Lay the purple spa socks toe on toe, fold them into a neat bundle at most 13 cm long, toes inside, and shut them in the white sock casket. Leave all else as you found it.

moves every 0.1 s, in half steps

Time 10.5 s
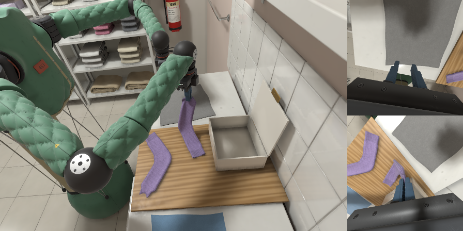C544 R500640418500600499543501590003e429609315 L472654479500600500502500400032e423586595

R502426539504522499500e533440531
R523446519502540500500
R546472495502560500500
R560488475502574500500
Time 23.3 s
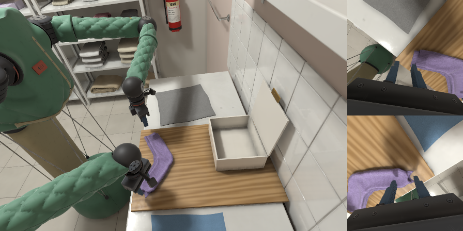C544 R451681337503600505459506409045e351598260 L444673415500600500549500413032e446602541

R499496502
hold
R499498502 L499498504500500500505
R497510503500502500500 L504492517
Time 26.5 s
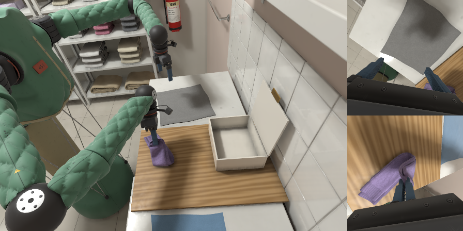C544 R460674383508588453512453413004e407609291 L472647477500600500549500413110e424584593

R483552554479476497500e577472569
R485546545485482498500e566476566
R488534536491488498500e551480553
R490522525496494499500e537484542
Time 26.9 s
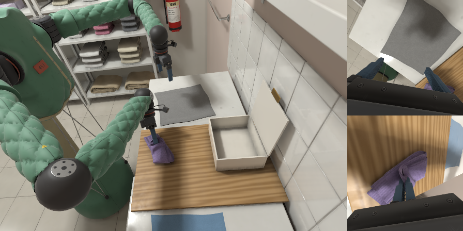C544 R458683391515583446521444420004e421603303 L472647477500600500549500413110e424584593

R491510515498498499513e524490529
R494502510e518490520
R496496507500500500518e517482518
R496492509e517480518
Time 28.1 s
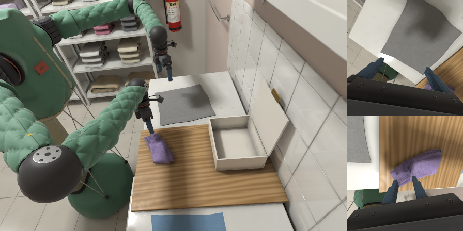C544 R452676404511595470537468412037e422589301 L471648477500600500549500413110e424584593

R480498519546482519500
R485508514532486513500
R492512510518492506500
hold
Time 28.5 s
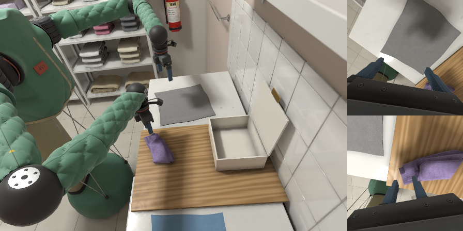C544 R450678407504600495548494412037e413592293 L472647477500600500549500413110e424583593

R499500502502500501500
hold
hold
hold
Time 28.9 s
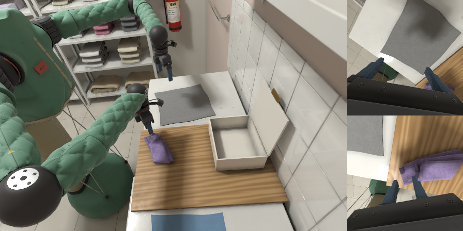C544 R450678407503600496547495412037e412593292 L472647477500600500549500413110e424583593

hold
R498510500500498500500
R500526500500494500500
R500540500498494500500
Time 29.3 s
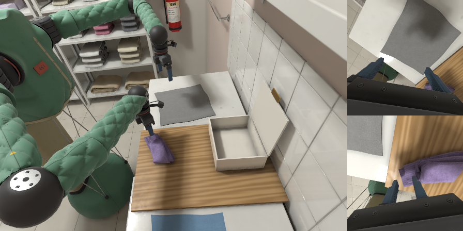C544 R450682407503600496550495413037e412594292 L472647477500600500549500413110e424583593

R500546500498494500500
R498540500
R498528500500498498493
R500514498
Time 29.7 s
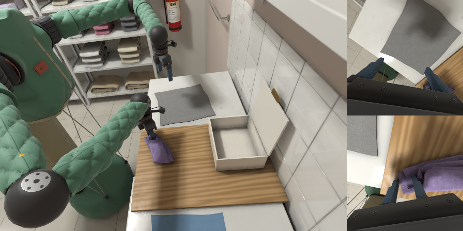C544 R450690406503600495552494415035e413598293 L472647477500600500549500413110e424583593

R501504496500500500479
R504504493
R504504493502500500483
R506504490
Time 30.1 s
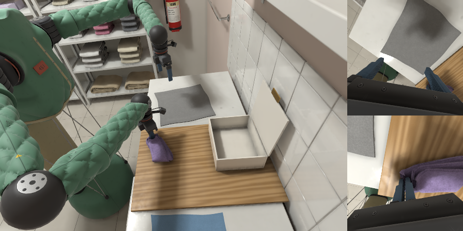C544 R451689405504600496552494415004e412598292 L472647477500600500549500413110e424583593

R504504491e502496501
R504504491e503500503
R502502491e503500505
R503492489e500496500
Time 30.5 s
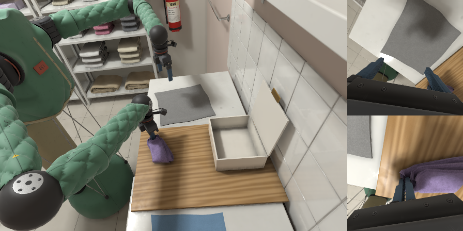C544 R453689403504600496552495415004e411597291 L472647477500600500549500413110e424583593

R508478482500500502500
R513456470503502503500
R517436461507504504500
R521430453515506509500
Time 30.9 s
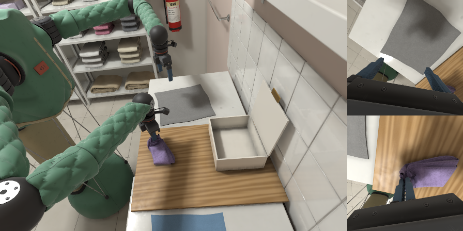C544 R456680396501600500550500414004e405593286 L472647477500600500549500413110e424583593

R523438451519506512500
R526448448526510514500
R527458444531512517500
R528478439535514518500e443502463
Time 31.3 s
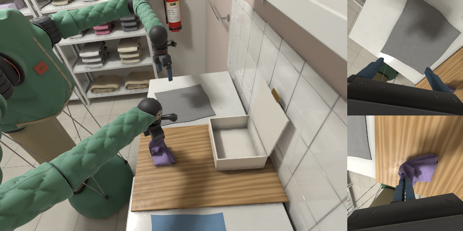C544 R462670383491597521542523413004e391590276 L472647477500600500549500413110e424583593

R525500436537514517500
R521522437537514515500
R519534444533512514500
R516540450528510512500
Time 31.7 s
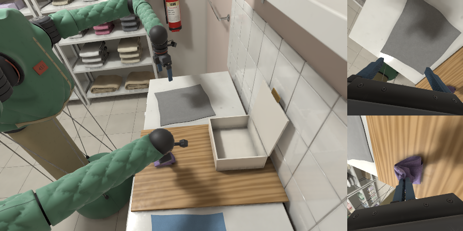C544 R467675370483587547530550419004e380593270 L472647477500600500549500413110e423583594

R513536460520508507500
R509528471511506503500
R504516483504502501511
R501504489502500501500
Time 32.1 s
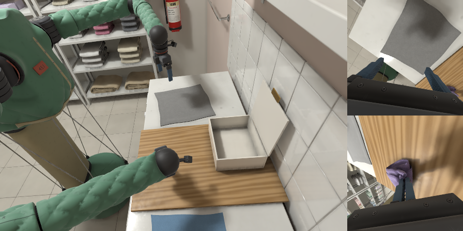C544 R469681364483582555526557422004e376596268 L472647477500600500549500413110e423583594

R500496494500500500526
R499494494
R500488492500500500500
R504474484
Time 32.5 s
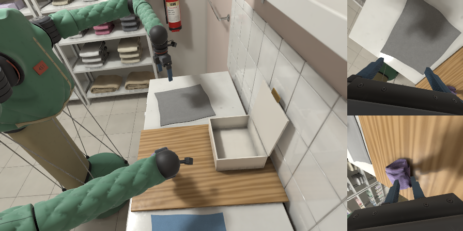C544 R469680362482582555526558423030e376596268 L472647477500600500549500413110e423583594

R507460478498502500511
R506458482490512501500
R502460493480526501524
R498470509468540502500e511478503
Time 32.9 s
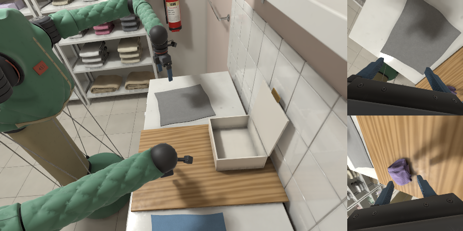C544 R471673358487586550517552416062e373593266 L472647477500600500549500413110e423583594

R494478518457550503528e523476509
R492482525451556502500e537478515
R489484523451560502524
R490482525455562503500
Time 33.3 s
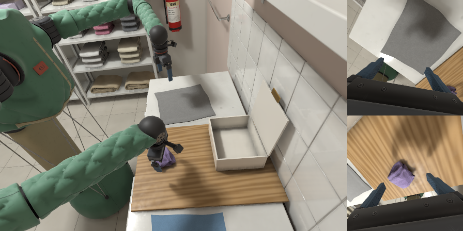C544 R469669363500598517473517405110e377588268 L472647477500600500549500413110e423583594

R488478528460566504500
R486476533472570505500
R481476540486574503500e546496526
R482478542496578501500e536496522
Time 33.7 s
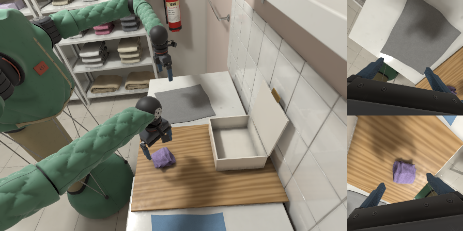C544 R467664370501600500428501431110e387586273 L472647477500600500549500413110e424583593

R483482539500576500500e532500521
R488492528500564502500e527500516
R494502516500546502500
R498504507500526500500
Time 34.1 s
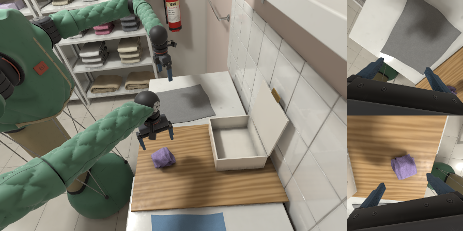C544 R465664375500600500406500467110e390585275 L472647477500600500549500413110e424583593

hold
hold
hold
R498510500500498500500
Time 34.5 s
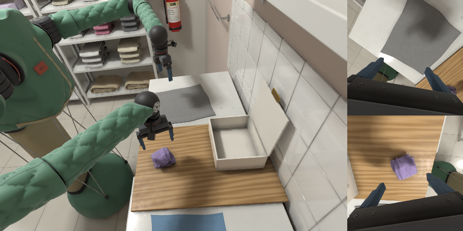C544 R465664375500600500405500469110e391586275 L472647477500600500549500413110e424583593

R501524498500494500500
R502544493500490500500
R504560491500490500500
R504566491500492500500
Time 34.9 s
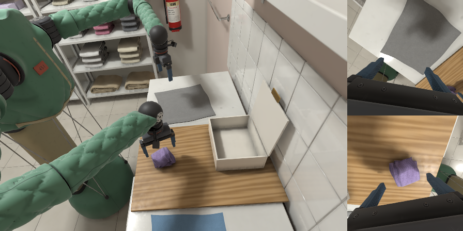C544 R466674374500600500407500463110e391589276 L472647477500600500549500413110e424583593

R503560495500494498500
R500554500e520518515
R497546503
R499532502
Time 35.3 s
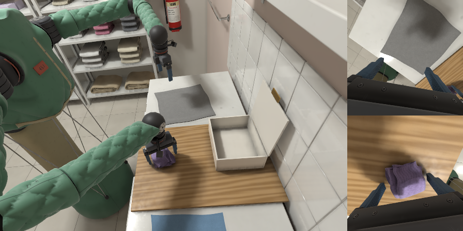C544 R467687373501600500408501461110e393593277 L472647477500600500549500413110e424583594

R498520500500500500460
R498508500500500500460
R498500500500500500460
R499498502500500500460
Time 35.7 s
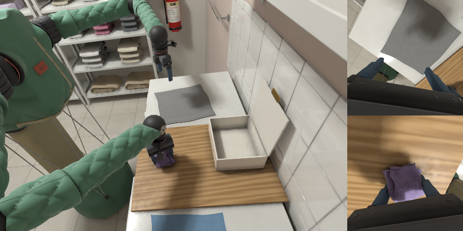C544 R467690373500600500408500461070e393594277 L472647477500600500549500413110e424583593

R499496502500500500460
R499496502500500500460
R498496500500500500490
R496496501500500500495
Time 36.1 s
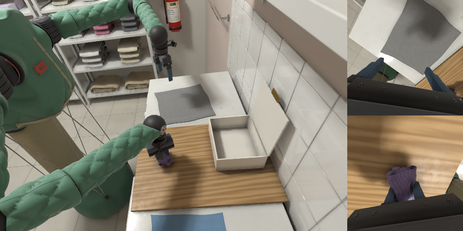C544 R467690373500600500408500461038e393594277 L472647477500600500549500413110e424583593

hold
R499498502
R499496502
R500486502
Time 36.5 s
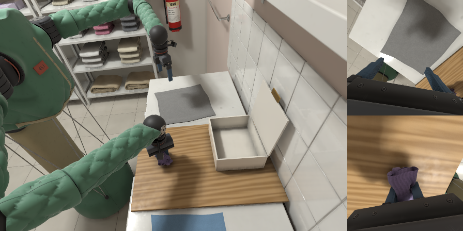C544 R467690373500600500408500461027e393594277 L472647477500600500549500413110e424583593

R502474501
R507456502
R511440501
R517432502e512478505
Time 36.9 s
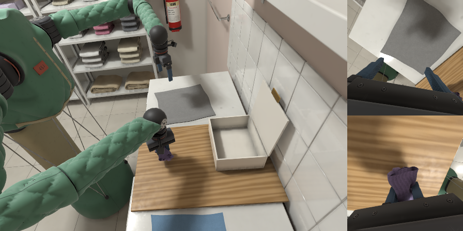C544 R469680373500600501408500461027e393592277 L472647477500600500549500413110e424583594

R524432506e522476513
R544436512
R560440518
R573444521
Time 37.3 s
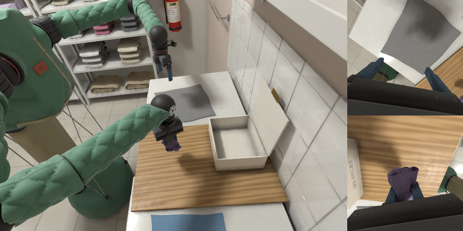C544 R480667375500600500408500461027e398587280 L472647477500600500549500413110e423583594

R582446523
R584456524500504498500e565486552 Le504506493
R584466522500510498500
R593476524500516498500 L496496501
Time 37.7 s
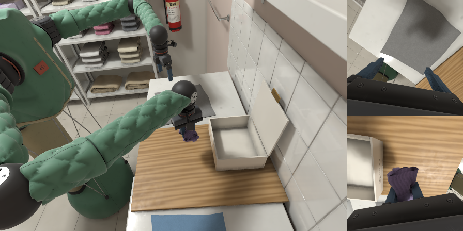C544 R500658379500600500406500466027e409584288 L472647477500600500549500413110e424583593

R595488524500520500500
R595494524500520500500
R592498522500520498500e566504574
R558498516500514498500
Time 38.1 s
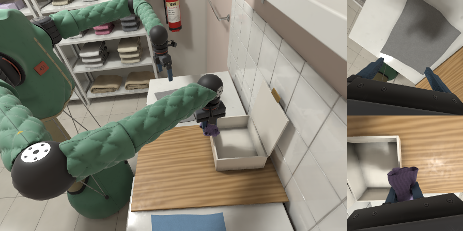C544 R518658383500600501402500478027e422584301 L472647477500600500549500413110e424583593

R516496506
hold
hold
hold
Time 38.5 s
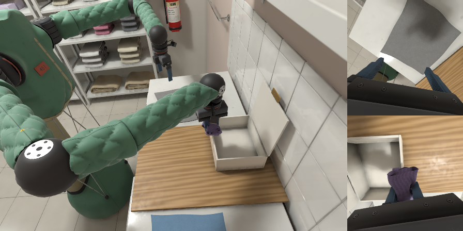C544 R520658384500600501402500480027e423584303 L471647477501600500549500413110e424583593

hold
hold
R512500505500504500500
R529502507500508500500
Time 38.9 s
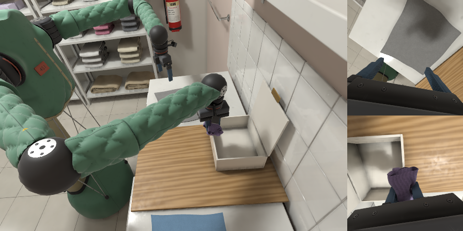C544 R523659384500600501402500482027e424584304 L472647477500600500549500413110e424583594

R550506512500512500500
R566510514498514500500
R570516517498516500500
R570524515500516498500
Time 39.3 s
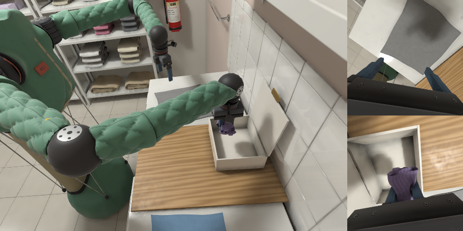C544 R538662387499600500400499493027e432586314 L472647477500600500549500413110e424583593

R550540510500512498500
R528558505500508498500
R509572502
R500576500
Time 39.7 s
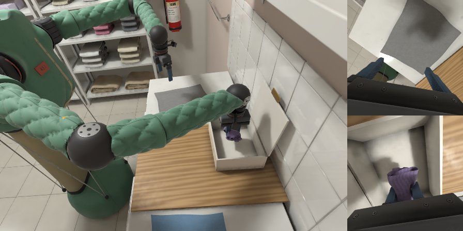C544 R544676388500600500400500498027e436593322 L472647477500600500549500413110e424583593

R498566499e517538535
R498552500
R497532503
R497522503500500500540
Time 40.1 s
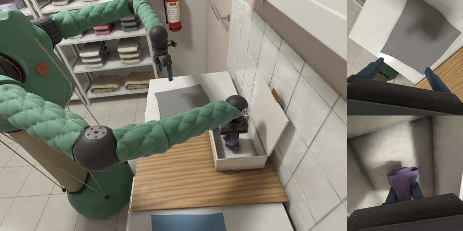C544 R544687387500600500400500498027e437598324 L472647477500600500549500413110e424583593

R498506500500500500540
R496498501500500500540
R496496501500500498540
R498496500500500498540
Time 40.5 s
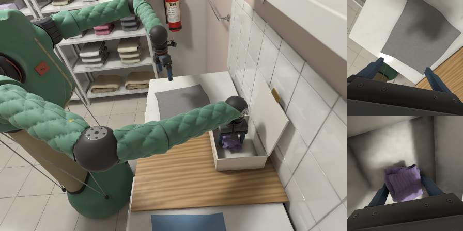C544 R543688387500600500400500498091e437599324 L472647477500600500549500413110e424583593

R498496500500500500529
hold
hold
hold
R492496500 L496496501
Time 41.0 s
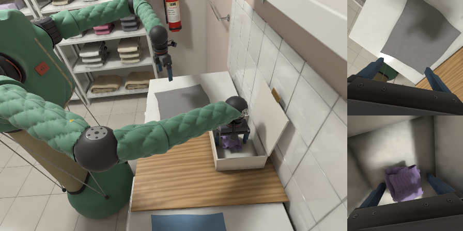C544 R543688387500600500400500498110e437599324 L472647477500600500549500413110e424583593

R485496500
R477494500
R471492499
R467494500
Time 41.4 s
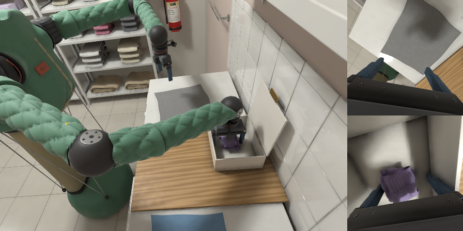C544 R539687387500600500400500498110e435598320 L472647477500600500549500413110e424583594

R469492500
R478486502
R488476501
R496458501
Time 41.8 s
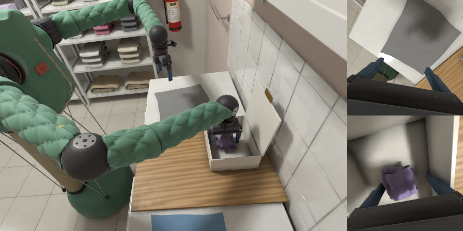C544 R535684387500600500400500498110e433597317 L472647477500600500549500413110e423583594

R500438502498500500495
R500422502
R500412502500500500475
R504402501
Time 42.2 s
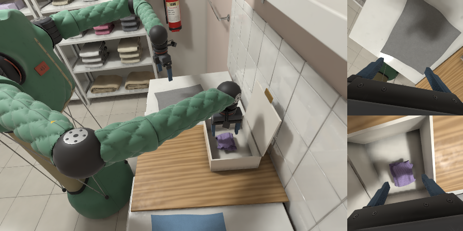C544 R536668387500600500400500498085e432590315 L471647477500600500549500413110e424583593

R506394500501500496481e509458510
R514390497500500484500
R523388492499500473483
R529388493501500465500
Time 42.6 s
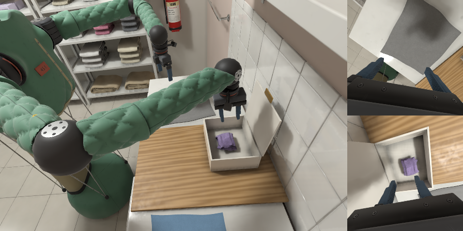C544 R540644386515599500401515498049e430579311 L472647477500600500549500413110e424584594

R532388490502500460485
R534390489502500458500
R541394492502500460496e492476492
R551410497500500467500e507476513
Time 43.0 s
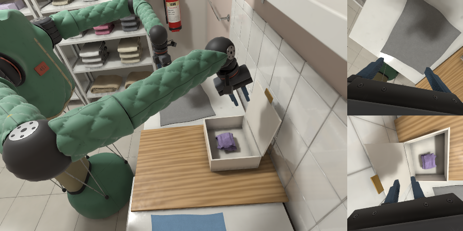C544 R549621383544590501410544498030e424572305 L471647477500600500549500413110e423583594

R560426501500500475500
R567446504500500484500
R563464505500500492500
R544484503501500496500
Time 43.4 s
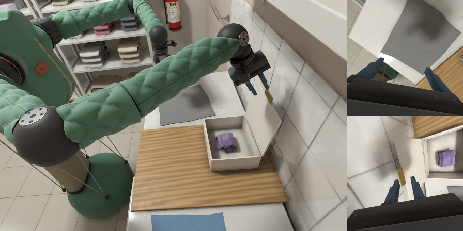C544 R563612383552585501415552498030e428569310 L472647477500600500549500413110e424583594

R528492503
R510496499500500498500
L496496501
hold
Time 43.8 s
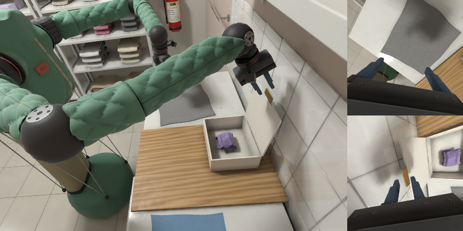C544 R566611383553585501415553498030e430569312 L471647477500600500549500413110e424583594

hold
hold
hold
R497496505
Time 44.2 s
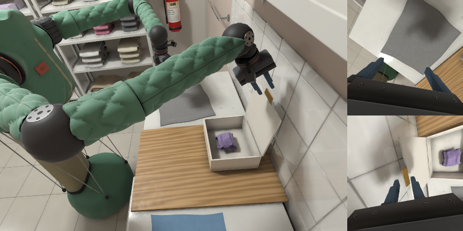C544 R566612383553585501415553498030e430569313 L472647477500600500549500413110e423583594

hold
hold
hold
R503502503
R508510508
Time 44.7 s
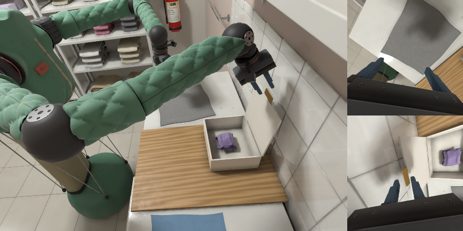C544 R566612384553585501415553498030e430569313 L471647477500600500549500413110e424583594

R511522510
R511530510
R505534505
R497528503
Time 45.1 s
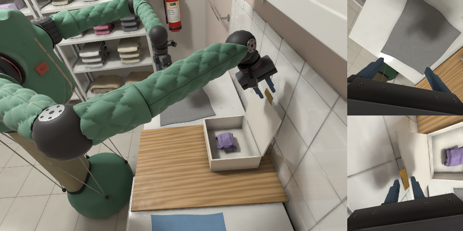C544 R569619385553585501415553498030e432572315 L472647477500600500549500413110e424583593

R486518501500500498500
R475508500501500496500e500508498
R458506498500500494500
R442504498500500494500
